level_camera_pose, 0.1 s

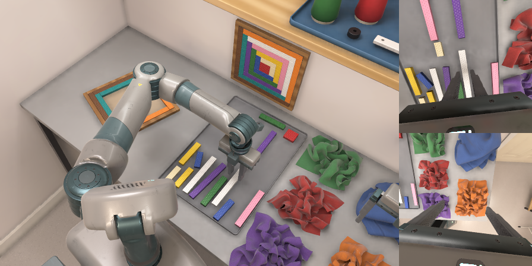R 452 891 328, 0 100 0, 72 0 -70, 128. L 117 1120 635, 0 100 0, 79 0 -61, 31. Camera 1172, -1 81 59, 100 1 0
R613723332500600500572500430128 L529780409500600500579500439031

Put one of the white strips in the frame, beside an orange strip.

hold
